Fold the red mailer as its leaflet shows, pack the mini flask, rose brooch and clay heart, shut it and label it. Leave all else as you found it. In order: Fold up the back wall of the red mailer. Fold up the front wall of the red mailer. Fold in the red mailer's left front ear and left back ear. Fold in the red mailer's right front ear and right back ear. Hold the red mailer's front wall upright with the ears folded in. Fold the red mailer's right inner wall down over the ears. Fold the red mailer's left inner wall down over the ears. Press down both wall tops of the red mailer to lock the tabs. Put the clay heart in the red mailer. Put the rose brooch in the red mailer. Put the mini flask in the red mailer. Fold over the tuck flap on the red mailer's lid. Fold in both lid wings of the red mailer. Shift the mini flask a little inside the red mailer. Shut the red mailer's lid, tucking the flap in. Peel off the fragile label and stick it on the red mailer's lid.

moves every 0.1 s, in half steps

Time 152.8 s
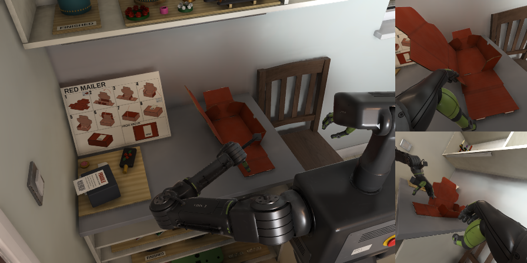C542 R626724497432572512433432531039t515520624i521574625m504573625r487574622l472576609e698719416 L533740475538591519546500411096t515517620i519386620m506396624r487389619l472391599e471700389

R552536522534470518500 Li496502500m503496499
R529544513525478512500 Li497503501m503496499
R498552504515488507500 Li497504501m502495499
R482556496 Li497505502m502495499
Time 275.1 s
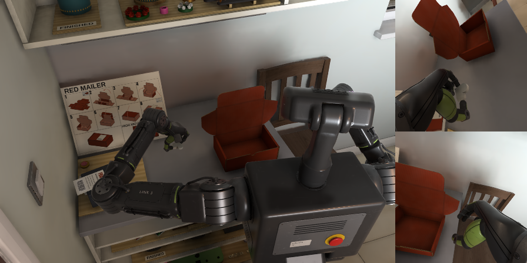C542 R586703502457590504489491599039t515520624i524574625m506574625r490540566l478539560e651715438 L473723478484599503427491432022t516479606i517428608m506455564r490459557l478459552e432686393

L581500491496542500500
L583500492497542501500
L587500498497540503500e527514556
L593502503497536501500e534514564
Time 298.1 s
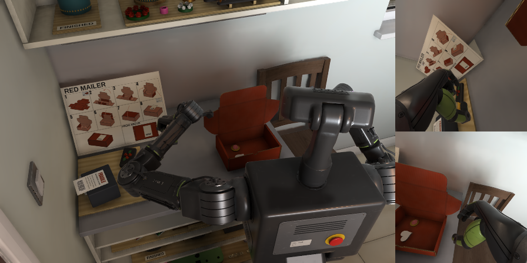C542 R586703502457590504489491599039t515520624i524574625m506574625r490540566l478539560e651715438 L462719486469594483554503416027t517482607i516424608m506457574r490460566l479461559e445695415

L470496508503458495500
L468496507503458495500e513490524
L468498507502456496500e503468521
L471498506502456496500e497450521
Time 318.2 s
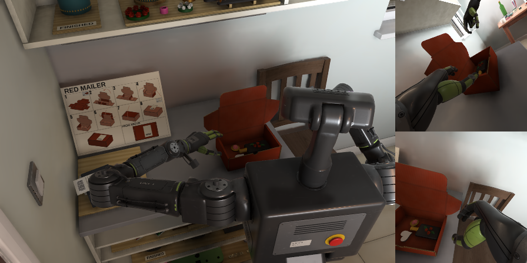C542 R586703502457590504489491599039t515520624i524574625m506574625r490540566l478539560e651715438 L502734482533589533438546437046t576425593i526366606m505362615r484403622l469435603e430678393

Lt484460472r497433484l483432496
Lt485482488i500494494m499491491r499477485l495465485
Lt491495498m500494494r499490491l501489492
R497490501t500502500i500499500 L506500501r500494493l501494493
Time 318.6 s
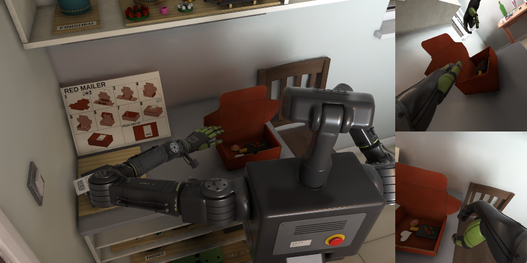C542 R586703502457590504489491599039t515520624i524574625m506574625r490540566l478539560e651715438 L502734482533589533438546437029t557397574i527357597m504348603r482358601l460381590e430678393

R483470512500496500500t501512498i500494499m500495499r500500499l501500499 L527510508t497499500
R469448523501492498500t500502500i500498500m500498500r500501500l501500500 L549522514l500496495
R461430533502490496500t501514497i499493499m500493498r500500498l501500499 L562528518l500498497
R455420535502490496500t499499500i500501500m500500501r500500501l500500501 L566530519503502499500
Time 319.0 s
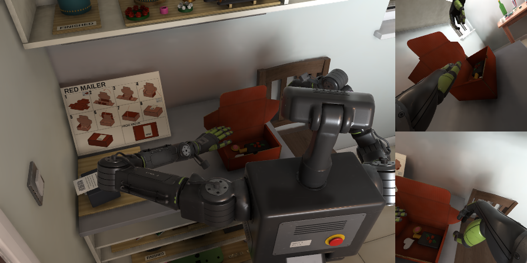C542 R579691508459591501483491598025t516529623i523569625m506569624r490540565l479539559e645707448 L513739485533588533437547437029t556396574i527357597m504347602r483355597l460379587e434675404

R454418534501490498500t500510498i500495499m500495499r500500499l500500499 L562530518l500498498e537484577
R454418534501488498500t499494502i501501501m500501501r500500501l500500501 L556534513e539494569
R454418534501488498500 L540538509e531512547
R448426531501490498500 L522544504l500498498e520530524
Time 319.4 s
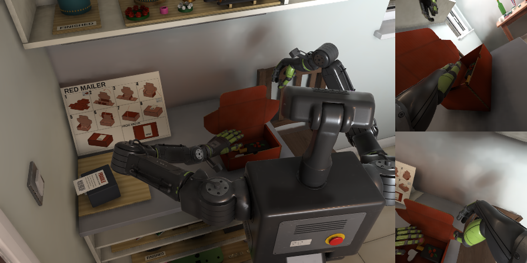C542 R568674516461592498474492596028t515526624i524569626m506569625r490540566l479539560e633691459 L523748488533588533437547438029t556396574i527357597m504347602r483355597l460377585e441675418

R434450525502492496500 L509534500e511532509
R424480516502496496500 L503526497e504530500
R423510504503500497500e457488507 L500526496t499500501
R429530500503500497500e481494502 L500530496499500502500t499500501
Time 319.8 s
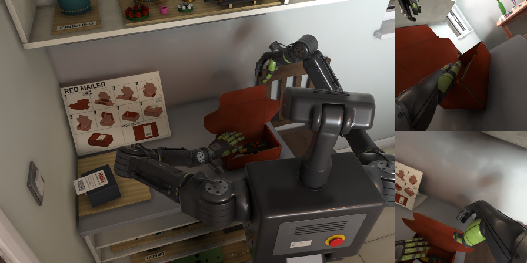C542 R554671518464593497471492595029t515525625i524569626m506570625r490540566l479539560e621682463 L524750489534588534438548438029t555396574i527357597m504347602r483355597l460376584e443679418

R446540502501500498500e497496501 L500530496
R464546501e501510498 L500530496t500500501
R478546501500500500500e502520496
R487542500
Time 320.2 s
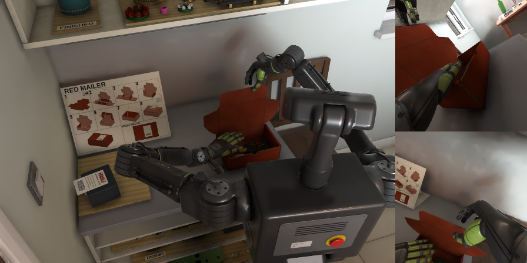C542 R544681518465594498471491595029t515525625i524569626m506570625r490540566l479539560e620683463 L524751489533589533438547437029t556396574i527357597m504347602r483355597l460376584e443678419

R493540501 Lt500501501
R494536499 Lt500500501
R496520500
hold
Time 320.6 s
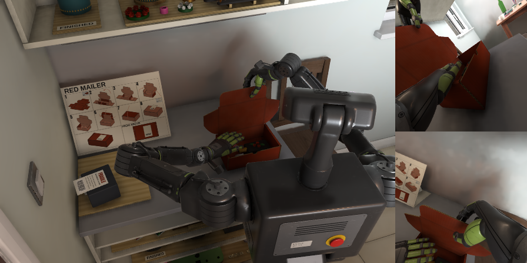C542 R543687518465594498471491595029t515525625i524569626m506570625r490540566l479539560e621688461 L524751489533589533438546437029t556396574i527357597m504347602r483355597l460376584e443678419

Lt500500501
Lt500500501
Rt500507500i500494500m500495500
hold
Rt500507500i500493500m500495500
Rt500506499i500493499m500495500
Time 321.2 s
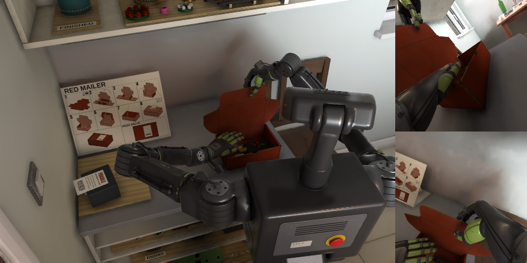C542 R543687518465594498471491595018t515531625i524564626m506565625r490540566l479539560e621688462 L524751489533589532438546437029t555396575i527357597m504347602r483355597l460376584e443678419

Rt500505499i500493499m500495500 Lt501500500
Rt500505500i500494500m500495500
Ri500496500m500495500
Rt500503500i499501500m500495500
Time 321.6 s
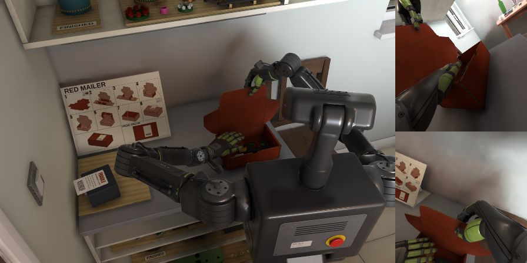C542 R543687518465594498471491595006t515537625i524557626m506559625r490540566l479539560e621688461 L524751489533589532438546437029t556396574i527357597m504347602r483355597l460376584e443679419

Rt500505500m500495500 Lt501501500
Rt500505500m500495500
Rt500504500i500501500m500497500 Lt500501501
Rt501508497i500495499m500496498r500500499l500500499
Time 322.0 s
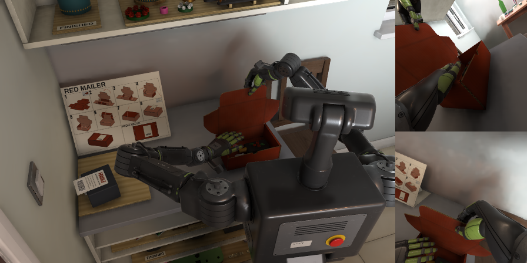C542 R543687518465594498471491595002t515540625i523559625m506555626r490540566l479539560e621688461 L523751490533589532438546437029t555396574i527357597m504347602r483355597l460376584e443679419

Rt502521490i498489496m499490494r500500497l500500497 Lt502501501
Rt504530483i497484493m498485490
Rt503524488i498489496m499487493r500500497l501501497 Lt500500501
Rt503523489r500500497l501501498 Lt500500501
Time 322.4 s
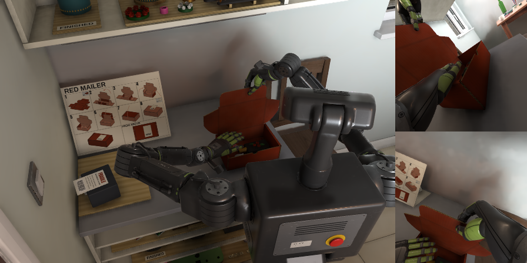C542 R543687518465594498471491595000t516542623i523555624m509554625r490540563l479539557e621688461 L524751489533589532438546437029t556396574i527357597m504347602r483355597l460376584e443679419

Ri499491497l501501498
Rr500500497l500500498 Lt501501500
Rl500500498
Rr500501497l500500498 Lt501500500
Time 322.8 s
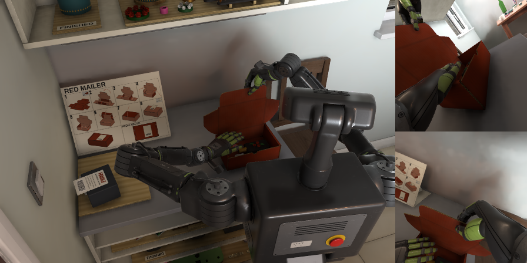C542 R543687518465594498471491595000t516542624i524555625m508554625r490540560l479540554e621688461 L523751490533589532438546437029t555396574i527357597m504347602r483355597l460376584e443678419

Lt501500500
Rr500501498l500501498 Lt500499500
R503498499504500500500 Lt500500501
R503500493517500506500r499501498 Lt501501501
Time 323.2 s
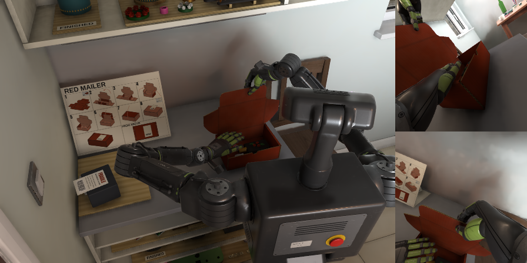C542 R543687518465594499471490595000t516542624i524555625m508554625r490541557l478541552e621688461 L524751489533589532438546437029t555396574i527357597m504347602r483355597l460376584e443679419

R505500485529500509500 Lt501501501
R506502483533500511500
R506502483534500511500i497490496r500502499l500501499
R506502483535500510500
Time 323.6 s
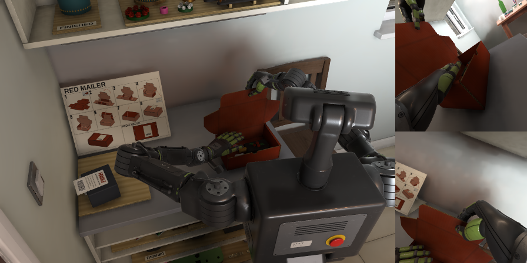C542 R544687516458589518472469591000t516542624i524555625m508554625r490542556l478541551e629698457 L524751489533589532438546437029t556396574i527357597m504347602r483355597l460376584e443678419

R506502483533500509500
R506504483534500511500
R506504483534500511500
R504506482534500511500
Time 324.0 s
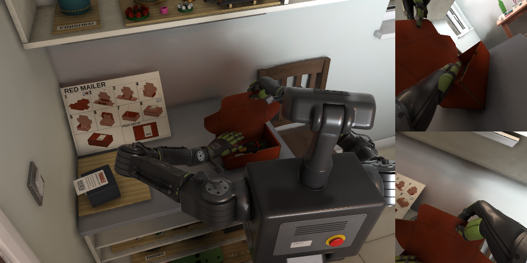C542 R545688513452578541476444579000t516542623i523556625m508554625r490543556l478542551e635709450 L524751489533589532438546437029t556396574i527357597m504347602r483355597l460376584e443679419

R504508482534500511500t502522490i498488495m497487493
R505510480534500511500
R506512483535500510500i498487494
R504516486535500510500t502524489i498486494m497486492
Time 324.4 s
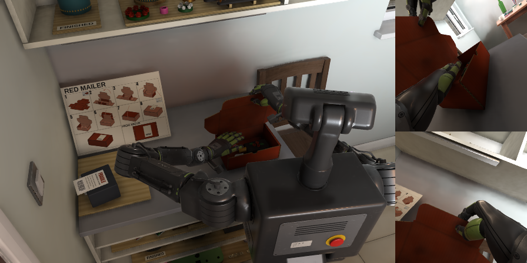C542 R546689509446558561483421559000t517542623i524557625m509554625r490543556l478542551e638720440 L524751489533589532438546437029t556396574i527357597m504347602r483355597l460376584e443679419

R502518492534500511500t502527486i497484493m496484490e495556443
R500522496534500511500t502530484i496482492m495482489
R498528499535500510500t502531484 Lt501501500
R497534505533500509500t502530484
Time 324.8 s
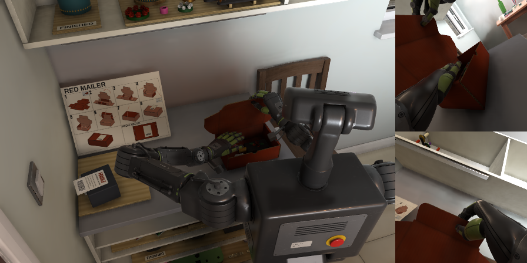C542 R547691507442535573489407536000t517544623i523558625m508554625r490543556l478542551e634733427 L524751489533589532438546437029t555396574i527357597m504347602r483355597l460376584e443679419

R496542514529500509500t503529485i497481492
R493546519519500507500 Lt501500499
R493550525514502504500 Lt503501500
R492544532507502503500t503527485m497479487
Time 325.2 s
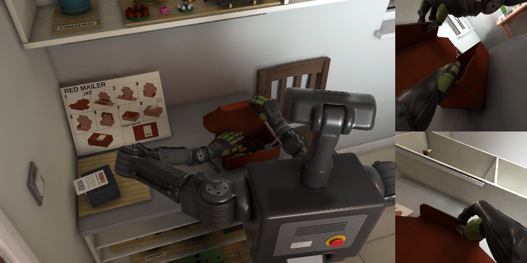C542 R546697509441518578494402518000t516544623i523556625m507555626r490543555l478542551e617743413 L524751489534589532438546437028t553395574i527357597m504347602r483355597l460376584e443679419

R493536530502500501500
R495522520500500500500 Lt503501500
R499514513t505531483i498486493m498481489
Lt501501500
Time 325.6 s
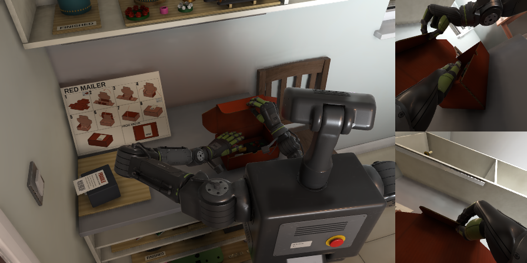C542 R545700512440515579495401515000t515542624i522554624m507555625r490543555l478542551e610743411 L524751489533589532438546437029t555396574i527357597m504347602r483355597l460376584e443679419

Lt501501501
R501512507494500499500t503521490i499491496m499487493
R503514503486500498500t501505498i499498499m500497498 Lt502501501
R503516499480498495500t500498500i499501500m500501500
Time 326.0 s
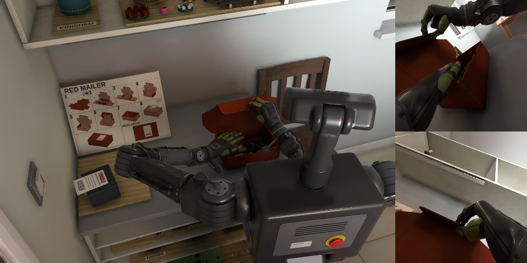C542 R545701512440518578494402518000t515542624i523554624m507556625r490543555l478542551e614743412 L524751489533589532438546437029t554396574i527357597m504347602r483355597l460376584e443679419

R502518501482498496500t500497500i500503500m500503500 Lt502501500
R502518505484500497500t500492500i500506500m500504500r500499501l500499501
R499516506485500495500t500478500i501519500m499516499r500498504l500498503 Lt503501500
R498516508485500495500t500476501i501527500m499522498l501498505 Lt502501500
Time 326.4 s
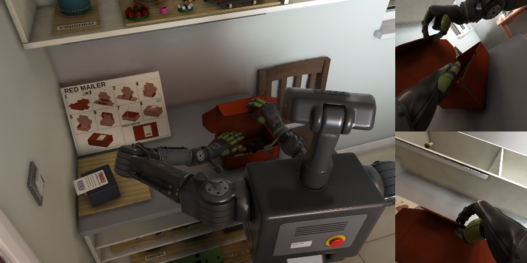C542 R545703511440526575492404527011t515536624i523561625m507564626r490543556l478542551e624741416 L524751489533589532438546437029t554395574i527357597m504347602r483355597l460376584e443679419

R499514506486500496500i500527498m499521497r500498506l501497504
R500514504486502496500i499519498m499513498r500500504l501499505 Lt502501501
R499512506485502495500i500499501m500501501r500500503 Lt502501501
R500514509485500495500i500491502m500495502r500500504l500501503
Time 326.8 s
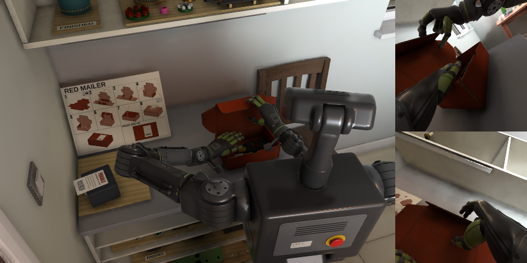C542 R545706511441535573489407536059t515515625i523591623m506587623r490541563l479539557e630738421 L524751489533589532438546437029t555396574i527357597m504347602r483355597l460376584e443679419

R500514509486500496500i500489502m501493502r500500504l500500502e529478527 Lt502501500
R498514508486500498500m500493500r500499504
R498516508488500497500i500496500m500492500r500499501
R498518508491500496500i500496500m500490500
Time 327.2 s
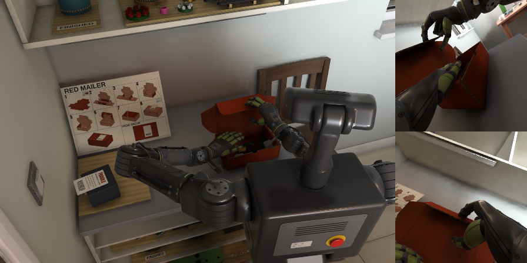C542 R545709512442544569486412545054t515514625i523581626m507586626r490540567l478539560e635734426 L524751489533589532438546437029t556396574i527357597m504347602r483355597l460376584e443679419

R498520508492500498500m499489499
R498518508492500498500i500499500m499488499
R498518508490500498500i500501500m499487498
R501510503m499487498
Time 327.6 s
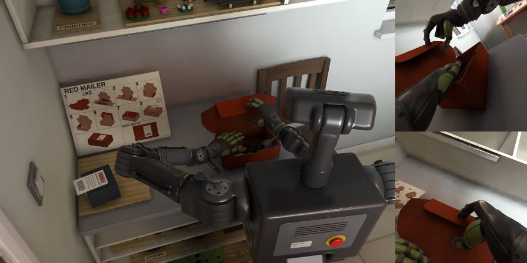C542 R545711512443548567485414549050t515514625i523578626m507581626r490540567l478539560e636732427 L524751489533589532438546437029t556396574i527357597m504347602r483355597l460376584e443679419

R506492483m499489498
R510476463496500498500 Lt501501501
R515464452m500497500
R520460447496498500500m500499500
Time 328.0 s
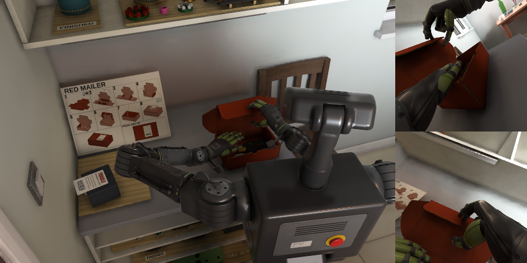C542 R547707505444550566484415550046t515514625i524579626m506572624r490540567l478539560e641731426 L524751489533589532438546437029t556396574i527357597m504347602r483355597l460376584e443679419

R529460443489496499500m500501501
R543464445480494500500m500502500
R561472464474488504500m500504501e593434508 Lt500501500
R571480484471482506500m500505501
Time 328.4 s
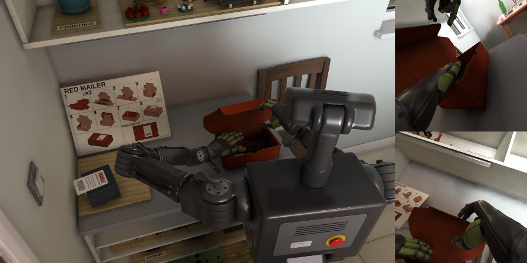C542 R556700494440557556482422560047t515514625i524579626m506575625r490540567l478539560e656722427 L524751489533589532438546437029t555396574i527357597m504347602r483355597l460376584e443679419

R577484496469480510500 Lt499500500
R574486501466482511500m500503500 Lt501500500
R568492509466488511500
R561500519466494513500 Lt501500500
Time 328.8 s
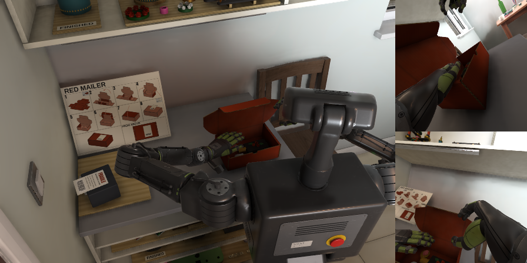C542 R571697493431562536479435573049t515514625i524579626m506579626r490540567l478539560e676702423 L524751489533589532438546437029t554395573i527357597m504347602r483355597l460376584e443679419

R555508530465500515500 Lt498500500
R549510536466504513500 Lt497499500
R547512537464504512500
R547512537464504512500 Lt498500501
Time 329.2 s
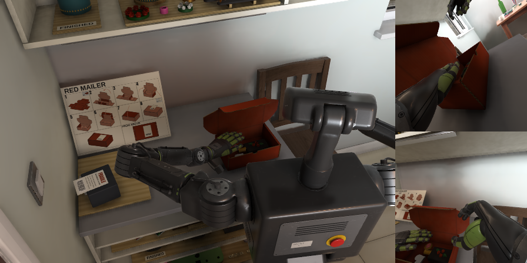C542 R584699499423562517486457589049t515515625i524579626m506579625r490540567l478539560e683689421 L524751489533589532438546437027t550394573i527357597m504347602r483355597l460376584e443679419

R549514536466504513500 Lt499500501
R549514536465504515500 Lt499500501
R547514537465504515500
R545514536466504513500
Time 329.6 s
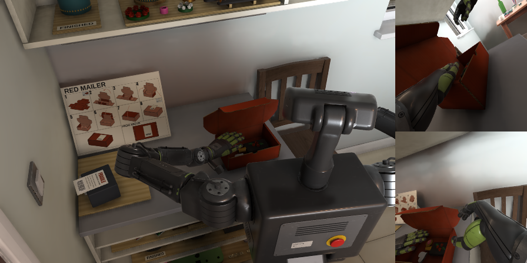C542 R596702506417556505492481598049t515515625i524579626m506579625r490540567l478539560e684685421 L524751489533589532438546437027t549394574i527357597m504347602r483355597l460376584e443679419

R543512535466504513500
R536510527471504511500 Lt501501501
R517506515484502506500
R502502505
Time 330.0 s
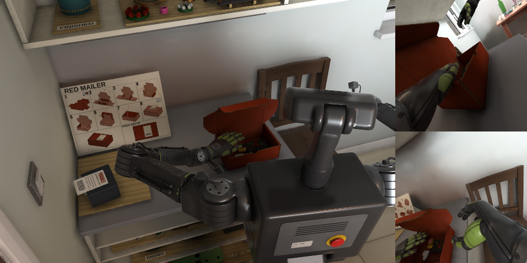C542 R603704511413550496495499600049t515515625i523579626m506579625r490540567l478539560e683686423 L524751489533589533438546437027t549394574i527357597m504347602r483355597l460376584e443679419

Lt501501500
hold
hold
Lt501500500
R497500503
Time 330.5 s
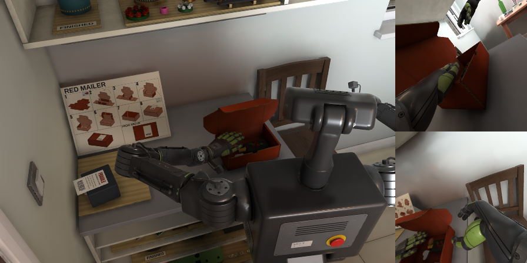C542 R603704512413550496495500600049t515515625i523579626m506579625r490540567l478539560e683686423 L524751489533589532438546437028t549394574i527357597m504347602r483355597l460376584e443679419

R496502505 Lt500499500
R496502505
Lt499500501
Lt501502501
